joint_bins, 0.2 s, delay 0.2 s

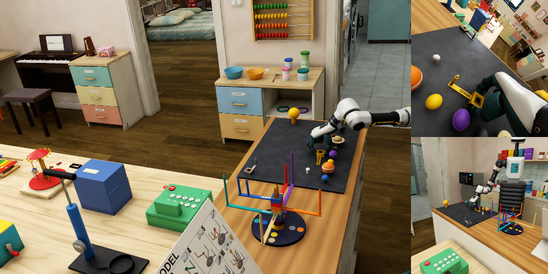R joints -2 22 103 3 -67 33, 435 -386 24, 1 0 -100, 90 -44 0, 29, tips 15 23 124, 24 66 126, 7 67 126, -10 40 66, -22 39 59. Torso joints 443. Base. Camera 933 977 894, -2 -89 -46, -99 9 -13

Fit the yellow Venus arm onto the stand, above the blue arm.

128 129 131 129 125 128 31 128 129 127 128 128 128 128 127 128 128 128 126 128 128 127 128 128 128 128
